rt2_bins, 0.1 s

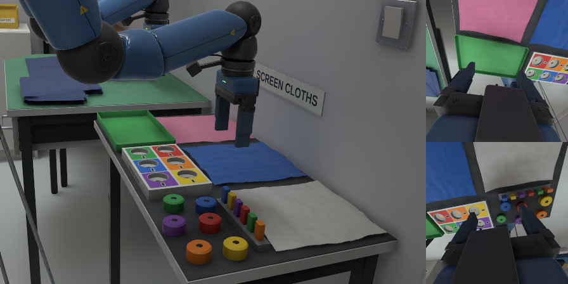R 530 -49 162, 0 0 -100, 0 -100 0, 94. L 492 407 202, 0 0 -100, 0 -100 0, 94. Base. Camera 127 -882 472, 38 86 -34, 92 -38 7

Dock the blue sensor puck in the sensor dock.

0 128 128 119 128 128 128 0 128 128 120 128 128 128 0 128 128 128
